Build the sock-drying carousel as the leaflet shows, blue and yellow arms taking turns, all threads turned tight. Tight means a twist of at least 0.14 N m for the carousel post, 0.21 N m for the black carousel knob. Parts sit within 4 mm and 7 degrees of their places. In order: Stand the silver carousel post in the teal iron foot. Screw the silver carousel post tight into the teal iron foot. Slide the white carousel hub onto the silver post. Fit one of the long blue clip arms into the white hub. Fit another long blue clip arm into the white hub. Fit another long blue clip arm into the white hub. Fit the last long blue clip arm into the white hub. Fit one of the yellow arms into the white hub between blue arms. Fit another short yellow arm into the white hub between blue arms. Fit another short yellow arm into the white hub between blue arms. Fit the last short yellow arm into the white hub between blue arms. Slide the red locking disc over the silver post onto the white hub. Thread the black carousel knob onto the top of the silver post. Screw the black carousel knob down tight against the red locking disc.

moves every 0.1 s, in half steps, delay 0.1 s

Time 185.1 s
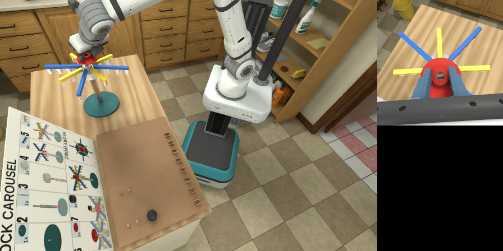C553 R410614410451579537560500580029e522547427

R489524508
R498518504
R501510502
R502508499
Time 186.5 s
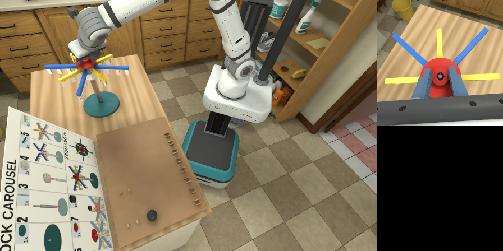C553 R407620413450578537560500580029e518549427

R500510500
R500520500
R500518500
hold
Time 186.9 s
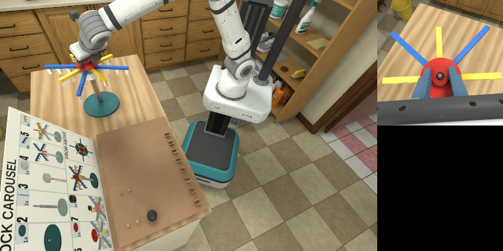C553 R407623413451578537560500580029e518549426

hold
R500500500
R500502500
hold
hold
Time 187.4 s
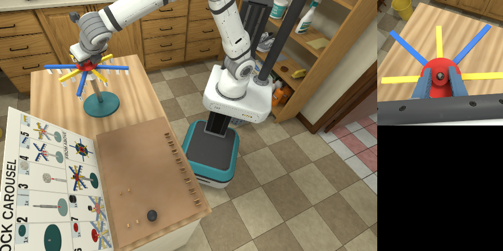C553 R407623413450578537560500580029e517549426

hold
R500502500500500500521
hold
hold
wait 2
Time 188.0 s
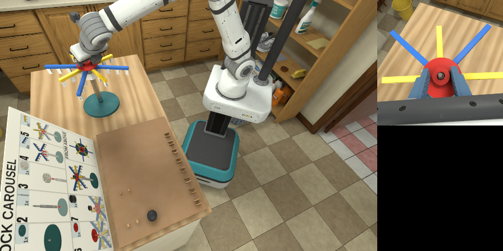C553 R407623412450578537560500580040e518549426

hold
R500502503
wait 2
R509478496
R521454485
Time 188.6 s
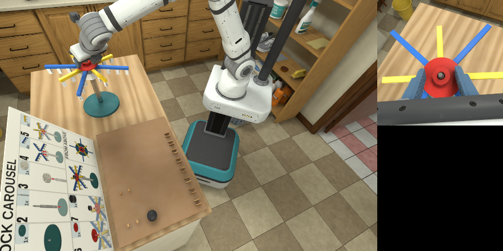C553 R407623412450578537560500580049e518549426

R546440465500496497500
R567448446501494492504
R575464426502486486500
R575478411503482481500
